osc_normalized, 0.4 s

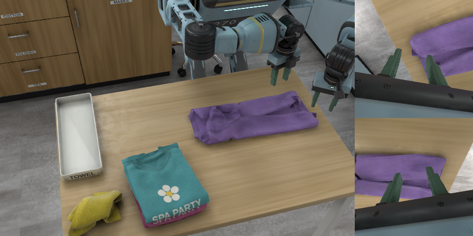R 417 64 878, 10 1 -99, -31 95 -3, 48. L 571 155 879, 0 0 -100, -54 -84 0, 48. Base. Camera 1333 -543 1828, -64 16 -75, 23 97 1

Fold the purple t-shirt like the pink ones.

[0.006, 0.124, -0.060, 0.020, -0.019, -0.139, 0.13, -0.001, -0.007, -0.059, 0.000, -0.001, 0.264, 0.13, -0.002, 0.002, 0.000]
